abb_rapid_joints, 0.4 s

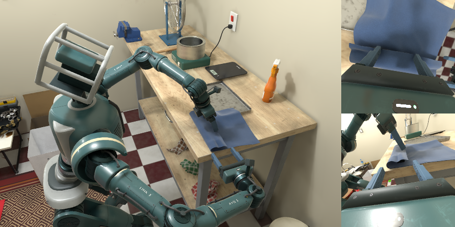R joints 72 59 -86 70 -2 78 -104, 512 -237 896, 1 100 0, 100 -1 0, 78. L joints 117 -2 -109 72 -78 73 -109, 537 -67 924, 36 0 -93, 0 -100 0, 90. Torso joints 244. Base. Camera 78 -832 1647, 27 75 -61, 94 -34 -1
T_ROB_R: MoveAbsJ [72.4,58.6,-85.6,69.9,-2.2,78.3,-103.7], vmax, fine, tool0;
T_ROB_R: g_MoveTo 77.6;
T_ROB_L: MoveAbsJ [117.0,-1.8,-109.2,72.1,-78.1,73.5,-108.7], vmax, fine, tool0;
T_ROB_L: g_MoveTo 89.9;
Set_torso [243.9];
Set_base [0.0,0.0,0.0];

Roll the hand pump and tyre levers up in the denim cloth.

T_ROB_R: MoveAbsJ [71.8,57.8,-85.2,72.1,-2.2,75.8,-103.6], vmax, fine, tool0;
T_ROB_L: MoveAbsJ [116.5,-1.4,-108.4,70.5,-76.4,75.2,-111.1], vmax, fine, tool0;
T_ROB_L: g_MoveTo 59.5;
